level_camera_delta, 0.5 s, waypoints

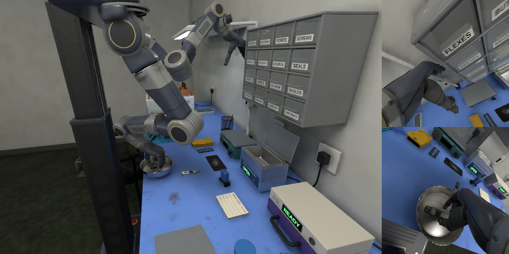R -171 479 743, -3 100 -1, 99 3 13, 14, tips 16 25 124, 15 65 125, 6 43 74, -10 40 65, -21 40 58. L 218 54 944, 0 100 0, -98 0 -20, 96, tips 15 12 123, 21 -106 124, 4 -106 125, -13 -107 122, -28 -104 102. Camera 1259, -1 37 93, 100 3 0

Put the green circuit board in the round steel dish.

R507478501500500500501t500502500i499506501m500500500r500500500l500500501 L500500500
